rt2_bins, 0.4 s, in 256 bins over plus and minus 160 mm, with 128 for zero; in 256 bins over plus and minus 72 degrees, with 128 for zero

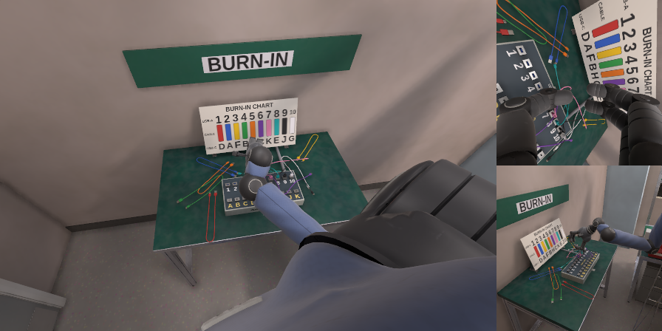R 648 -433 225, 62 -30 -73, 47 -60 65, 20, tips 0 -22 159, 15 21 160, -15 20 160. Base. Head -35 50. Camera 116 -49 952, 52 -37 -77, -57 -82 0

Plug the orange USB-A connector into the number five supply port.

0 153 130 133 118 150 153 222 128 128 128 128 128 128 128 128 128 128 128 128 128 128
